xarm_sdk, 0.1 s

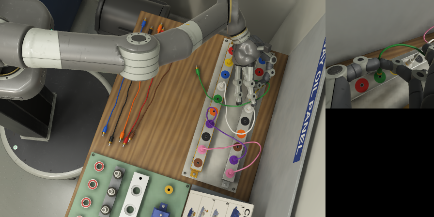R 846 69 75, 58 -59 -56, -64 -76 14, 0, tips 0 -11 159, 30 94 176, 0 7 161, -30 105 172. Base. Camera 543 -364 1408, -2 23 -97, 99 10 0
arm.set_servo_cartesian([845.8, 69.3, 74.9, 165.9, -55.0, -28.6])
arm.set_gripper_position(0)
arm.move_thumb(0.0, -11.5, 159.0)
arm.move_index(30.3, 94.3, 176.2)
arm.move_middle(0.0, 7.2, 161.4)
arm.move_ring(-30.3, 105.1, 171.7)
base.move(0.0, 0.0, 0.0)

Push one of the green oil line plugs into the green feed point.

arm.set_servo_cartesian([845.4, 68.8, 75.1, 166.0, -54.9, -28.7])
arm.move_thumb(0.0, -6.4, 155.8)
arm.move_index(30.3, 93.4, 177.0)
arm.move_middle(0.0, -1.8, 156.3)
arm.move_ring(-30.3, 100.3, 174.0)
